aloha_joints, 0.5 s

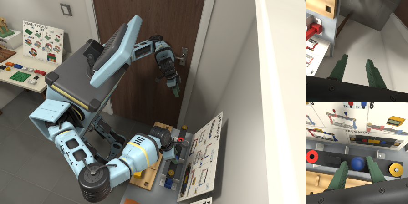R joints 127 36 -102 107 -105 66 55, 568 -122 161, 40 14 -90, 34 -94 0, 43. L joints 119 64 -81 130 -105 89 -107, 469 275 214, 40 2 -91, -13 99 -4, 42. Torso joints 398. Base. Camera 581 -594 1030, -20 66 -73, 94 33 4
[2.080, 1.120, -1.409, 2.272, -1.826, 1.550, -1.866, 0.38, 2.220, 0.635, -1.784, 1.861, -1.831, 1.153, 0.961, 0.39, 0.398, 0.000, 0.000, 0.000]

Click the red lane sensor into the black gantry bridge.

[2.078, 1.120, -1.410, 2.270, -1.827, 1.548, -1.867, 0.38, 2.277, 0.625, -1.781, 1.936, -1.802, 1.191, 1.035, 0.39, 0.398, 0.000, 0.000, 0.000]
